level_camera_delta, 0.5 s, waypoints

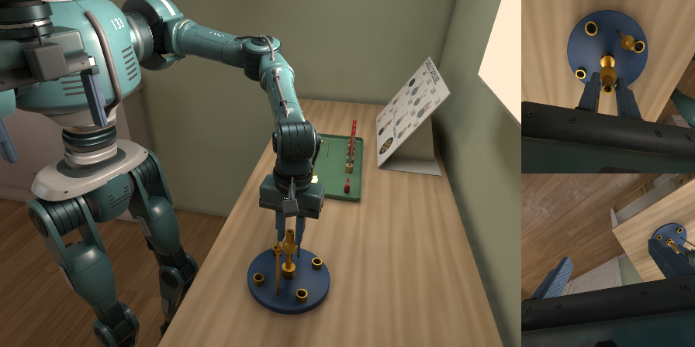R -265 194 415, 0 100 0, 56 0 83, 110. L 52 472 523, -1 100 0, -94 -1 34, 24. Base. Camera 598, -1 53 85, 100 1 0

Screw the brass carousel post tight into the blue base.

R500500500 L500500500500501500476 B500500500
